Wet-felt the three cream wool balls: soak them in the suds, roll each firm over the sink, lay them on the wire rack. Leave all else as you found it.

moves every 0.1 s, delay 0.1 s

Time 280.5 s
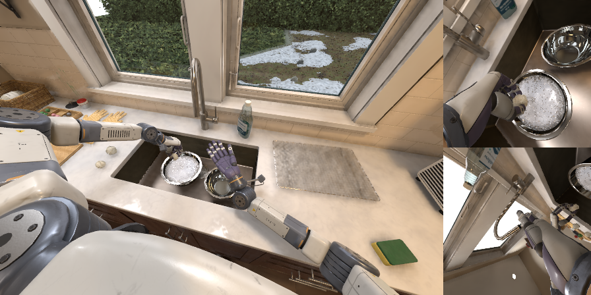C549 R503605349478412541458547577030t556604574i527643597m505654602r482645598l460621588e580622254 L438659375489599490427486433020t515473624i521437626m504438626r488444622l473442610e385557310 E522548

L502558505
L500554504501500500500
L500549502
L500544502
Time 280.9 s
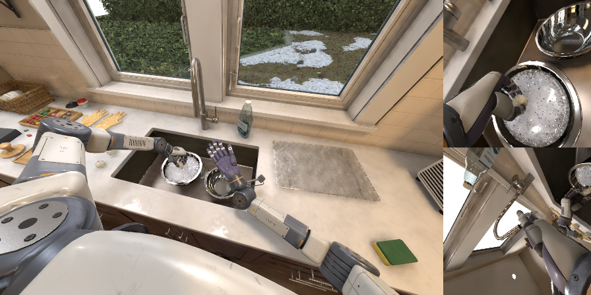C549 R503605349477412541458547577030t556604574i527643597m505654602r482645598l460621588e580622254 L440681377489599490426486434020t515473624i521437626m504438626r488444622l473442610e395570318 E522548

L499542501
L499537500
L499530499e514526498
L500519500
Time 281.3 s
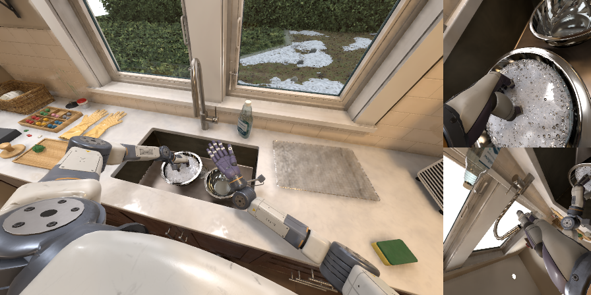C549 R503605349477412541458547577030t556604574i527643597m505654602r482645598l460621588e580622254 L440697377489599491426486434020t515473624i521437626m504438626r488444622l473442610e402585318 E522548

L500509501
hold
hold
hold
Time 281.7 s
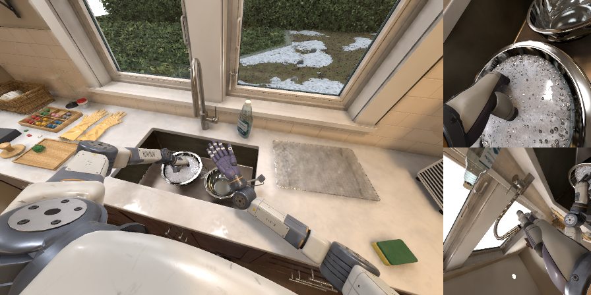C549 R503605349477412541458547577030t556604574i527643597m505654602r482645598l460621588e580622254 L440701377489599491426486434020t515473624i521437626m504438626r488444622l473442610e405589317 E522548

L503499501
L507498501
L507499499
L504500496
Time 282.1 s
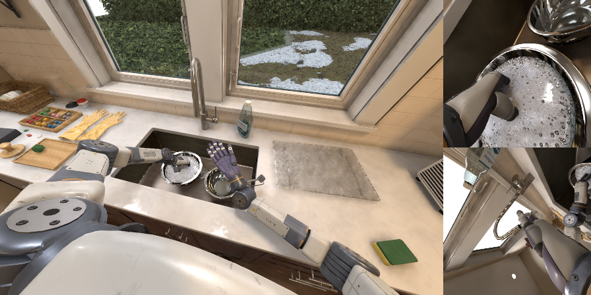C549 R503605349477412541458547577030t556604574i527643597m505654602r482645598l460621588e580622254 L441700378489599491426486434020t515473624i521437626m504438626r488444622l473442610e405589318 E522548

L500500494
L498500493
L496500496
L495500501
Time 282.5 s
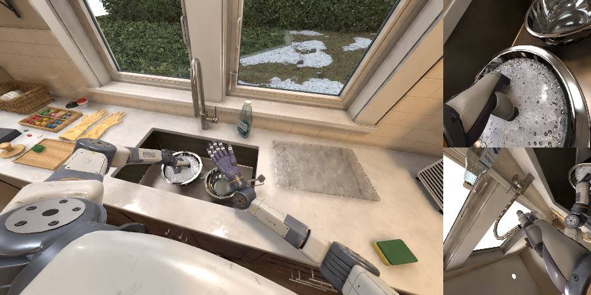C549 R503605349477412541458547577030t556604574i527643597m505654602r482645598l460621588e580622254 L441700375489599491426486434020t515473624i521437626m504438626r488444622l473442610e404587318 E522548

L495500506
L495500509
L495500508
L495501504
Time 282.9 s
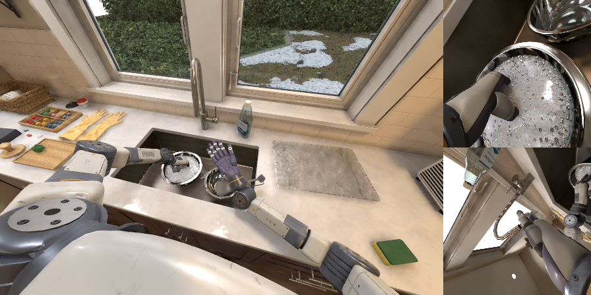C549 R503605349477412541458547577030t556604574i527643597m505654602r482645598l460621588e580622254 L439700378489599491426486434020t515473624i521437626m504438626r488444622l473442610e404589317 E522548

L496500499
L496500494
L498500493
L501501494
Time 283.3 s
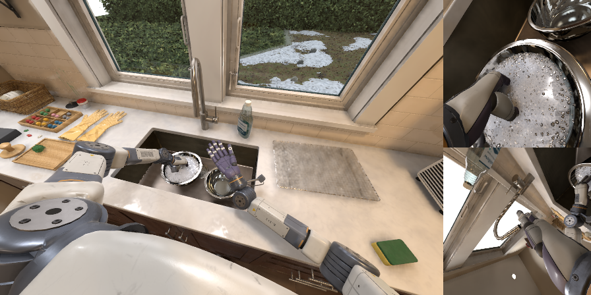C549 R503605349477412541458547577030t556604574i527643597m505654602r482645598l460621588e580622254 L437700377489599491426486434020t515473624i521437626m504438626r488444622l473442610e403589316 E522548

L505500499
L507500503
hold
hold
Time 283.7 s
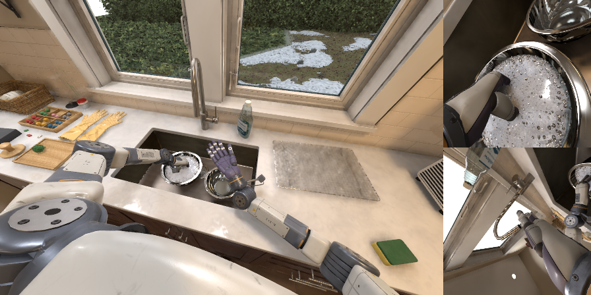C549 R503605349477412541458547577030t556604574i527643597m505654602r482645598l460621588e580622254 L439700377489599491426486434020t515473624i521437626m504438626r488444622l473442610e403588317 E522548

L500500500
hold
hold
L500492500
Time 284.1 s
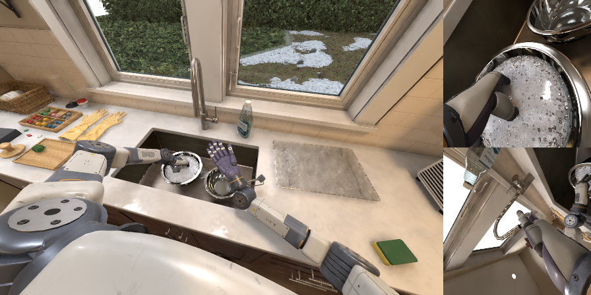C549 R503605349477412541458547577030t556604574i527643597m505654602r482645598l460621588e580622254 L440700377489599491426486434020t515473624i521437626m504438626r488444622l473442610e404588317 E522548

L500482500
L500466501e486467505
L500454500e483457505
L500447500e482454503
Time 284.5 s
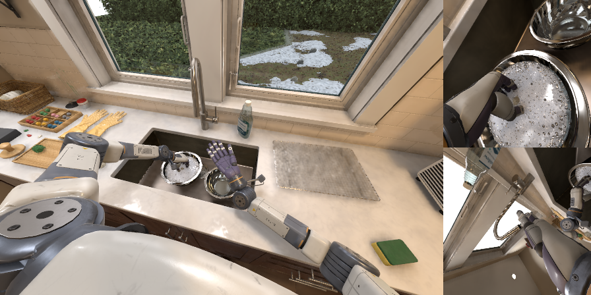C549 R503605349477412541458547577030t556604574i527643597m505654602r482645598l460621588e580622254 L440691377489599491426486434020t515473624i521437626m504438626r488444622l473442610e401582318 E522548

L501446498e482457499
L503447496499501499500e482462494
L506446494e478469485
L510443490500502499500e475476478
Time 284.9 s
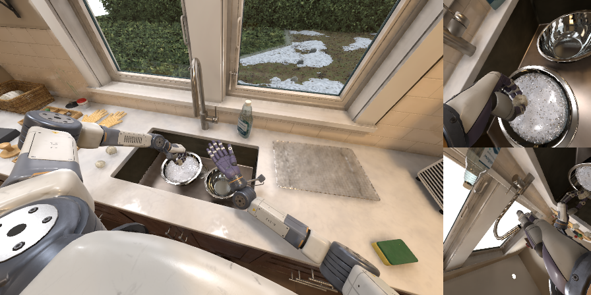C549 R503605349477412541458547577030t556604574i527643597m505654602r482645598l460621588e580622254 L440669376490599491426487434020t515473624i521437626m504438626r488444622l473442610e393564318 E522548

L515439486501503498500e475479476
L519438482501504498500
L522439479501505498500
L523439479501505498500
